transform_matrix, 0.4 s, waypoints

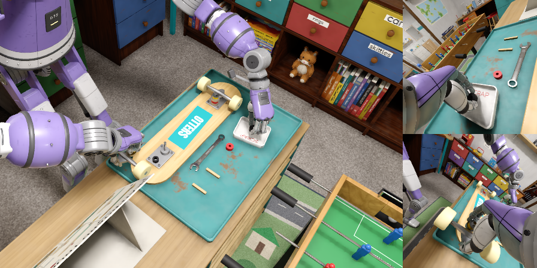R 378 -96 102, 0 -1 -100, -1 100 -1, 56, tips 15 12 125, 23 82 126, 7 84 126, -10 43 56. L 593 272 46, 0 -1 -100, -82 57 0, 18, tips 16 -30 124, 24 -63 125, 6 -63 125, -10 -43 56. Base. Camera 827 -477 967, -30 53 -79, 80 59 9
right matrix: -1.000 -0.010 0.002 0.378 -0.010 1.000 -0.006 -0.096 -0.002 -0.006 -1.000 0.102; gripper: 0.056; thumb: 0.015 0.012 0.125; index: 0.023 0.082 0.126; middle: 0.007 0.084 0.126; ring: -0.010 0.043 0.056
left matrix: -0.569 -0.822 0.002 0.593 -0.822 0.569 -0.005 0.272 0.003 -0.004 -1.000 0.046; gripper: 0.018; thumb: 0.016 -0.030 0.124; index: 0.024 -0.063 0.125; middle: 0.006 -0.063 0.125; ring: -0.010 -0.043 0.056
base: 0.000 0.000 0.000

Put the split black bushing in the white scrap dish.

right matrix: -1.000 -0.010 0.002 0.378 -0.010 1.000 -0.005 -0.096 -0.002 -0.006 -1.000 0.103; gripper: 0.041; thumb: 0.016 0.033 0.122; index: 0.022 0.074 0.125; middle: 0.008 0.074 0.124
left matrix: -0.568 -0.823 0.003 0.593 -0.823 0.568 -0.003 0.273 0.001 -0.005 -1.000 0.028; gripper: 0.003; thumb: 0.016 -0.038 0.122; index: 0.023 -0.058 0.124; middle: 0.006 -0.058 0.123
